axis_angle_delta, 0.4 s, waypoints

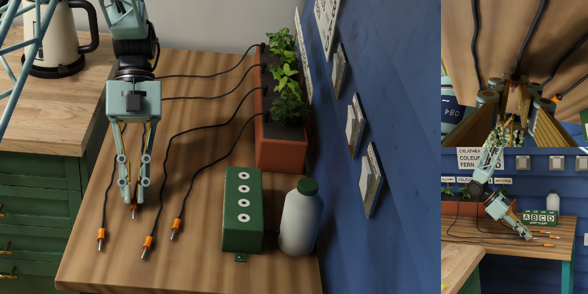R 595 -192 34, -68 -9 -73, 13 -99 0, 14. Camera -330 -349 843, 81 -2 -59, 3 -100 7

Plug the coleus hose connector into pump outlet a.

position: 0.6 -3.2 5.6; rotation: -0.06 -0.96 -0.28 24.3; gripper: 0.0
